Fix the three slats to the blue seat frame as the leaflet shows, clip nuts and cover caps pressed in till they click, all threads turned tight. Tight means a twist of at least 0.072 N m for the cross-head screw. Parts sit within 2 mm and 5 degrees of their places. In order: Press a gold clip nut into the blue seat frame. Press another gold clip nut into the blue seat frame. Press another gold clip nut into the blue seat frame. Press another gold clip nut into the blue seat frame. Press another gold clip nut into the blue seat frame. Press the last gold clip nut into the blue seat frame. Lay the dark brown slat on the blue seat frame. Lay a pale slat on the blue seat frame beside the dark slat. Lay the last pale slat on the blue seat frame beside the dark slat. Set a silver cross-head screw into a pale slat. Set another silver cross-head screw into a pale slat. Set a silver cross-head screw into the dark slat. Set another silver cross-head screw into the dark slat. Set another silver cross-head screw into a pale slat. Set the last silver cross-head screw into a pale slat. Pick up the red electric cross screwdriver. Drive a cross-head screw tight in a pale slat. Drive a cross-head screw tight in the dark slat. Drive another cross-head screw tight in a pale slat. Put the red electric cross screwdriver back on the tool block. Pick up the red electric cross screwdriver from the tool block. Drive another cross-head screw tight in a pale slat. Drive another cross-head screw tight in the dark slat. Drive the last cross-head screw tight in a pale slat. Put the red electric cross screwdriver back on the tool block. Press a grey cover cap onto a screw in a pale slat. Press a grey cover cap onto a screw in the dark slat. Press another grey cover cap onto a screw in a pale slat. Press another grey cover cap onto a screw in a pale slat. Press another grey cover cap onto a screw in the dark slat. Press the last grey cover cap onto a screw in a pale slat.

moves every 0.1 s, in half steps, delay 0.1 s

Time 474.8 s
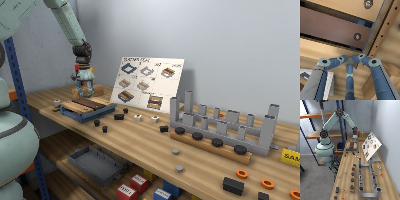C518 R409574498500600500440500580016t500484646i514508646m486507646e395444445

Rt500496500i503501500m497502500
Rt500496500i504502500m496502500
hold
Rt500497501
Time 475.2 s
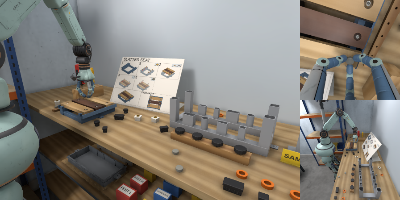C518 R409574499500600500440500580021t500482645i516509645m484509645e395444445

Rt500497501
Rt500497501i502502501m498501501
R500502500t500496501i502502501m498501501
hold
R500498500t500497501i502502501m498501501
R500494500t500502502i498499502m502499502
R498484499t500502500i500500501m500501500
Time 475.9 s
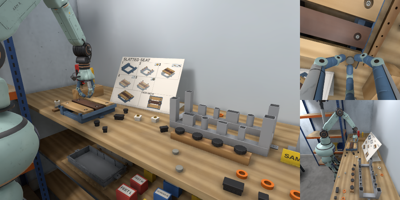C518 R409574499500600500440500580027t500478646i519511646m482510646e395444445

R498478499t500504499i494497498m506497498
R498482499t500506500i495497500m505498500
Rt500504500m503498500
Rt500504501i497498501m502499501
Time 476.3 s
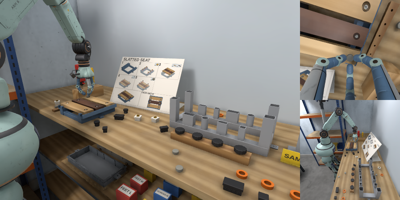C518 R408571498500600500440500580017t500484646i514508646m486508646e394442443

Rt500502500
Rt500504498i495497497m504498498
Rt500503500i498499500m503498500
R500502500t500503499i497498498m503498499
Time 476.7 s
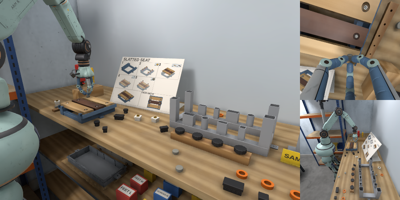C518 R408571498500600500440500580009t500488646i510506646m489507646e394442443

R500504500t500504498i494496497m505497497
R500506500t500501500i499499500m501500500
R500510500t500503499i497498498m504498498
R500514500t500505498i494497497m506496497
